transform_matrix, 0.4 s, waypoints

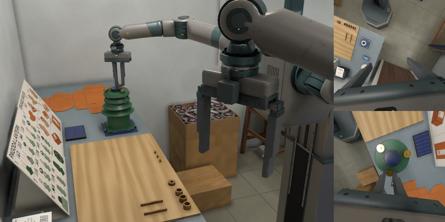R 537 -734 230, 0 0 -100, 90 -43 0, 24. L 478 476 438, 0 0 -100, -54 84 0, 128. Base. Camera 748 1001 770, -24 -90 -38, -96 26 -2
right matrix: 0.431 0.903 0.000 0.537 0.903 -0.431 0.001 -0.734 0.001 -0.001 -1.000 0.230; gripper: 0.024
left matrix: -0.839 -0.545 0.004 0.478 -0.545 0.839 0.000 0.476 -0.004 -0.003 -1.000 0.438; gripper: 0.128
base: 0.000 0.000 0.000

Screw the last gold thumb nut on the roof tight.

right matrix: 0.984 0.180 -0.001 0.535 0.180 -0.984 0.001 -0.731 0.000 -0.001 -1.000 0.229; gripper: 0.000
left matrix: -0.842 -0.540 -0.003 0.478 -0.540 0.842 -0.004 0.476 0.005 -0.002 -1.000 0.438
base: -0.001 0.000 0.000
